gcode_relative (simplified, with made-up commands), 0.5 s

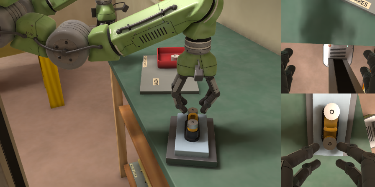R 475 -350 83, 0 0 -100, -93 37 0, 31, tips 18 -23 147, 18 24 147, -18 22 146, -18 -23 146. L 357 154 96, 0 0 -100, 0 -100 0, 126, tips 18 74 147, 18 -74 147, -18 -74 147, -18 74 147. Base. Camera 168 -927 491, 24 83 -50, 95 -30 -3

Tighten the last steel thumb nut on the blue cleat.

T1 G91 G1 X-8.4 Y-9.2 Z0.6 A0.0 B0.0 C0.0 S29.8
T2 G91 G1 X-0.5 Y0.3 Z0.1
